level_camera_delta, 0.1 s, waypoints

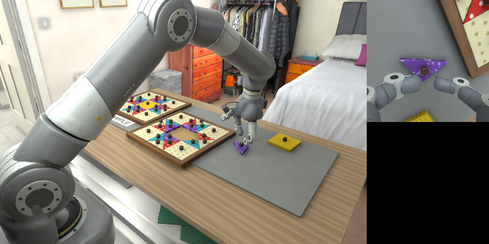R 217 473 831, -4 99 15, -24 -16 96, 16, tips 0 -21 158, 30 120 161, 0 19 160, -30 122 159. Base. Camera 533, 0 44 90, 100 1 0

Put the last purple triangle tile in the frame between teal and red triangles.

R500515500t500500500i500503497m500499500r500503497 B500500500
